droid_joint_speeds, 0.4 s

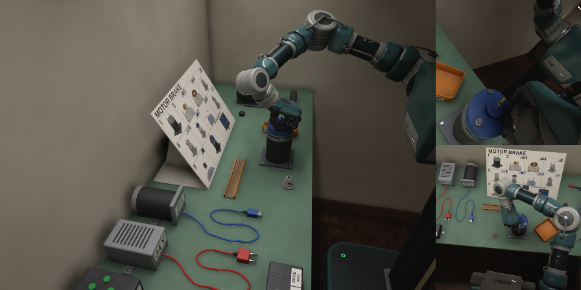R joints 108 12 -111 81 137 -109 -138, 443 -13 140, -6 -4 -100, -92 -38 7, 0, tips 15 35 106, 19 56 108, 7 45 64, -10 43 56, -21 41 51. Torso joints 614. Base. Camera 422 814 682, 24 -77 -59, -96 -26 -4

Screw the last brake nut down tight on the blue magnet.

[-0.01, 0.11, -0.03, -0.02, 0.17, 0.19, 0.36, 1.00, -0.003, -0.010, 0.007, -0.003, 0.010, 0.010, 0.000, 0.000, -0.002, 0.000, 0.000, 0.000, 0.000, 0.000, 0.000, 0.006, 0.000, 0.000, 0.000]
